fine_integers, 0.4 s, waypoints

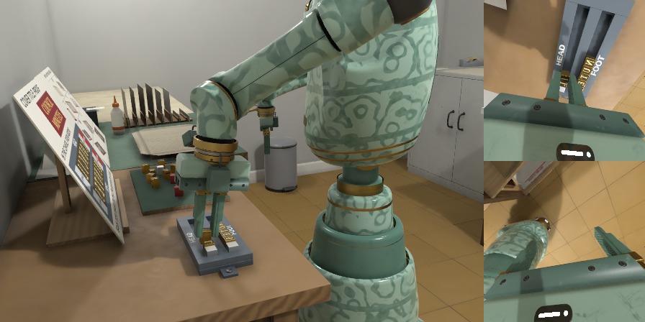R 250 -442 745, 0 1 -100, -1 -100 -1, 110. L 365 505 869, 16 6 -98, -92 -35 -17, 16. Base. Camera 270 1151 1181, 5 -95 -29, -100 -3 -5
25024,-44221,74508,-31323,89,12,11000,36515,50543,86887,-24668,16944,-1448,1582,0,0,0

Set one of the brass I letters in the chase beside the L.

25024,-44255,74483,-31320,90,12,11000,36498,50520,86120,-25236,17344,-756,0,8,-13,-2
